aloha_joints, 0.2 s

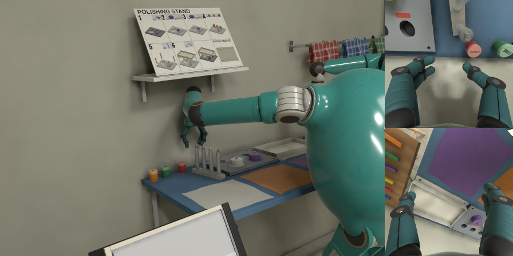R joints 111 70 -80 110 102 -86 -73, 464 -180 181, 0 0 -100, -73 68 1, 126, tips 0 -75 146, 12 74 147, -12 74 147. L joints 79 65 -44 72 -105 91 122, 617 387 122, 14 2 -99, -19 98 -1, 53, tips 0 36 145, 12 -35 147, -12 -35 147. Torso joints 430. Base. Camera -974 928 558, 93 -31 -21, -33 -94 -7
[1.382, 1.141, -0.766, 1.252, -1.830, 1.595, 2.125, 0.42, 0.000, 0.036, 0.145, 0.012, -0.035, 0.147, -0.012, -0.035, 0.147, 1.932, 1.213, -1.389, 1.923, 1.785, -1.499, -1.267, 1.00, 0.000, -0.075, 0.146, 0.012, 0.074, 0.147, -0.012, 0.074, 0.147, 0.430, 0.000, 0.000, 0.000]

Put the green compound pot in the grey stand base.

[1.348, 1.197, -0.749, 1.227, -1.806, 1.577, 2.049, 0.42, 0.000, 0.036, 0.145, 0.012, -0.035, 0.147, -0.012, -0.035, 0.147, 1.932, 1.213, -1.390, 1.923, 1.785, -1.499, -1.267, 1.00, 0.000, -0.075, 0.146, 0.012, 0.074, 0.147, -0.012, 0.074, 0.147, 0.430, 0.000, 0.000, 0.000]
